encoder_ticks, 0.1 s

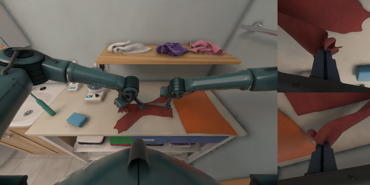R joints 99 40 -118 111 -128 66 -84, 527 -184 987, 55 -11 -83, 18 98 0, 3. L joints 98 18 -111 106 -103 86 -45, 444 86 988, 26 27 -93, -72 70 1, 3. Torso joints 471. Base. Head 0 43. Camera 112 0 1405, 73 0 -68, 0 -100 0
3178,2499,704,3311,587,2798,1090,3,3164,2256,784,3249,871,3021,1531,3,471,0,0,2048,2047,2536

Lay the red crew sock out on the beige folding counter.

3168,2503,699,3322,568,2799,1105,3,3156,2257,775,3262,854,3017,1550,3,471,0,0,2048,2047,2536
